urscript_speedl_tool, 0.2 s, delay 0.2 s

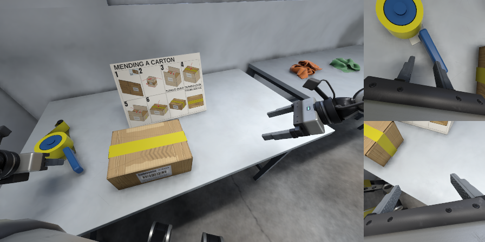R 297 322 297, -57 74 35, 53 0 85, 110. L -436 408 200, -6 88 47, 99 0 14, 42. Base. Head 10 46. Camera 489, 0 72 70, 100 0 0

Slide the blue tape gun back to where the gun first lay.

speedl(in_tool([0.011, 0.001, 0.009, 0.03, 0.00, -0.03]), a=5) # right
rq_move(0) # right
speedl(in_tool([-0.039, -0.036, -0.023, 0.03, 0.00, -0.06]), a=5) # left
rq_move(158) # left
set_base([0.014, 0.000, -0.06])
set_head([0.00, 0.00])
